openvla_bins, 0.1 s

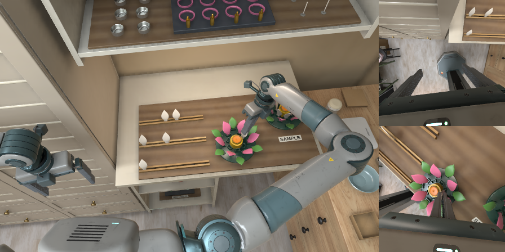R 235 19 1168, -22 64 73, 79 -33 52, 4. L -363 178 837, 4 50 86, 96 -24 10, 128. Base. Camera 1120, -4 -50 -86

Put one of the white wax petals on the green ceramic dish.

129 129 130 128 129 130 12 128 128 128 128 128 128 255 128 128 128
